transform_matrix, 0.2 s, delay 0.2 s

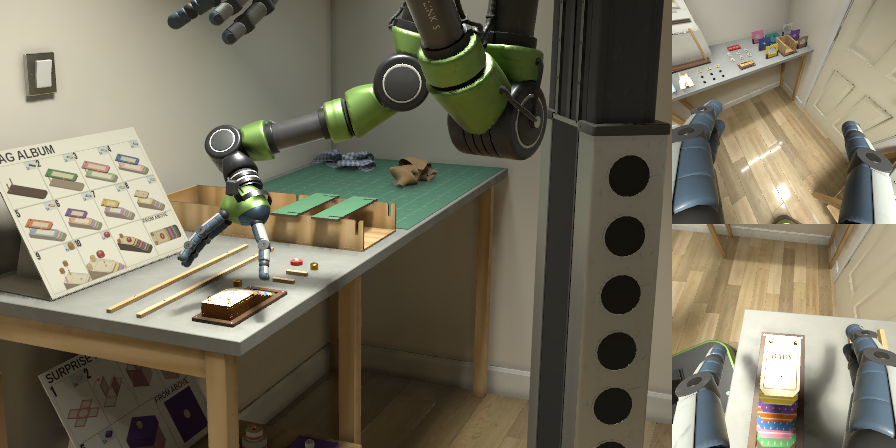R 490 -130 95, 33 58 -75, 92 -38 11, 126, tips 0 -74 146, 12 74 147, -12 74 147. L 490 419 523, 76 31 -57, 38 -92 1, 126, tips 0 75 145, 12 -74 147, -12 -74 147. Base. Camera 447 1435 547, -9 -97 -24, -100 10 0
right matrix: 0.219 0.918 0.332 0.490 0.723 -0.381 0.576 -0.130 0.655 0.114 -0.747 0.095; gripper: 0.126; thumb: 0.000 -0.074 0.146; index: 0.012 0.074 0.147; middle: -0.012 0.074 0.147
left matrix: 0.520 0.382 0.764 0.490 0.227 -0.924 0.307 0.419 0.824 0.014 -0.567 0.523; gripper: 0.126; thumb: 0.000 0.075 0.145; index: 0.012 -0.074 0.147; middle: -0.012 -0.074 0.147
base: 0.000 0.000 0.000

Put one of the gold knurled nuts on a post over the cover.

right matrix: 0.012 0.922 0.387 0.488 0.790 -0.246 0.562 -0.147 0.613 0.299 -0.731 0.115; gripper: 0.101; thumb: 0.000 -0.057 0.145; index: 0.012 0.056 0.146; middle: -0.012 0.057 0.146
left matrix: 0.520 0.382 0.764 0.490 0.227 -0.924 0.308 0.419 0.824 0.013 -0.567 0.523
